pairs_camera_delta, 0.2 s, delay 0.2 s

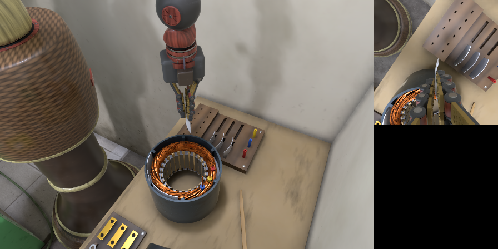R -3 -36 663, 4 64 76, 99 -15 7, 3. Camera 684, -4 -65 -76

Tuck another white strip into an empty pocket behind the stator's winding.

position x=-43 y=+19 z=-35 rotation rx=+2.0 ry=+33.2 rz=+39.5 grip=-3
